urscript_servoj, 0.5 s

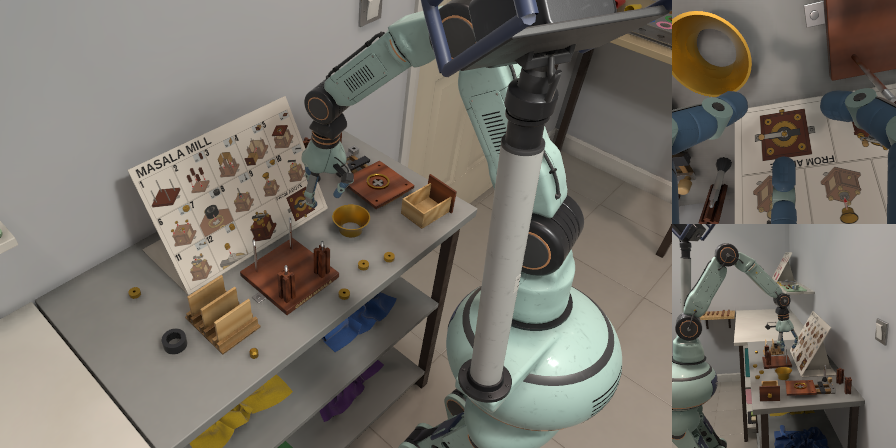R joints -10 20 111 -3 38 -36, 461 79 147, 9 0 -100, 66 75 6, 56, tips 0 -36 147, 31 18 146, -31 18 147. Torso joints 305. Base. Camera -310 814 1049, 51 -52 -68, -70 -71 2
servoj([-0.1773, 0.3525, 1.9364, -0.0527, 0.6702, -0.6345])
rq_move(155)
set_thumb([0.000, -0.036, 0.147])
set_index([0.031, 0.018, 0.146])
set_middle([-0.031, 0.018, 0.147])
set_torso([0.305])
set_base([0.000, 0.000, 0.0000])

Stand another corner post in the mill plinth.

servoj([0.0376, 0.4652, 1.7327, -0.0057, 0.7384, -1.3466])
